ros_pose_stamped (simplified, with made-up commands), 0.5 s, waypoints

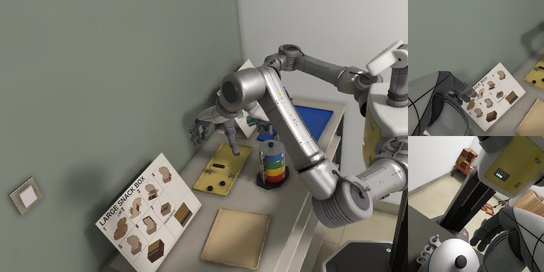R 497 -173 1045, 0 0 -100, -93 36 0, 43, tips 14 21 134, 25 80 136, 7 80 135, -11 44 70. L 603 351 1392, 0 -1 -100, -87 50 0, 104, tips 9 10 133, 25 -112 135, 7 -113 135, -11 -113 131. Base. Camera 428 1164 1995, 21 -80 -56, -98 -15 -15
right_pose: {position: {x: 0.4968, y: -0.1728, z: 1.0452}, orientation: {x: 0.564, y: -0.825, z: 0.000, w: 0.001}}
right_gripper: {position: 0.0426}
right_thumb: {thumb_x: 0.0138, thumb_y: 0.0212, thumb_z: 0.1339}
right_index: {index_x: 0.0252, index_y: 0.0802, index_z: 0.1357}
right_middle: {middle_x: 0.0068, middle_y: 0.0799, middle_z: 0.1353}
right_ring: {ring_x: -0.0108, ring_y: 0.0438, ring_z: 0.0697}
left_pose: {position: {x: 0.6026, y: 0.3507, z: 1.3919}, orientation: {x: 0.501, y: -0.865, z: 0.003, w: 0.001}}
left_gripper: {position: 0.1037}
left_thumb: {thumb_x: 0.0088, thumb_y: 0.0099, thumb_z: 0.1331}
left_index: {index_x: 0.0249, index_y: -0.1124, index_z: 0.1349}
left_middle: {middle_x: 0.0065, middle_y: -0.1126, middle_z: 0.1353}
left_ring: {ring_x: -0.0113, ring_y: -0.1132, ring_z: 0.1313}
base: {forward: 0.0000, left: 0.0000, turn_left: 0.000}

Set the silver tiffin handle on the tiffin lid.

right_pose: {position: {x: 0.5708, y: -0.1796, z: 1.0486}, orientation: {x: 0.410, y: -0.912, z: 0.001, w: 0.001}}
right_gripper: {position: 0.0429}
right_thumb: {thumb_x: 0.0133, thumb_y: 0.0206, thumb_z: 0.1339}
right_index: {index_x: 0.0252, index_y: 0.0804, index_z: 0.1357}
right_middle: {middle_x: 0.0071, middle_y: 0.0801, middle_z: 0.1353}
right_ring: {ring_x: -0.0108, ring_y: 0.0437, ring_z: 0.0702}
left_pose: {position: {x: 0.6035, y: 0.3504, z: 1.3916}, orientation: {x: 0.501, y: -0.865, z: 0.003, w: 0.001}}
